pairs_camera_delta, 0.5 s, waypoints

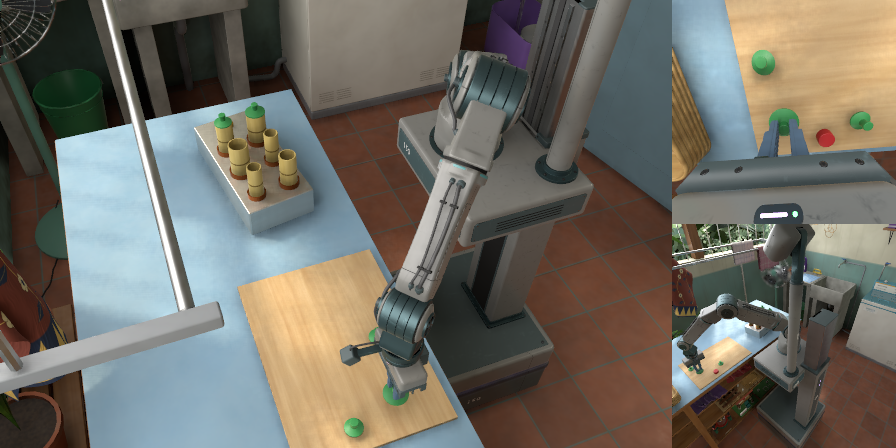R 106 286 1129, 1 67 74, -34 -69 64, 14. Base. Camera 1896, 0 -67 -74

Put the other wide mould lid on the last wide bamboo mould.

position x=-97 y=-164 z=+61 rotation rx=+0.2 ry=+0.1 rz=-0.1 grip=-13 | base forward=+0 left=+0 turn_left=+0.0
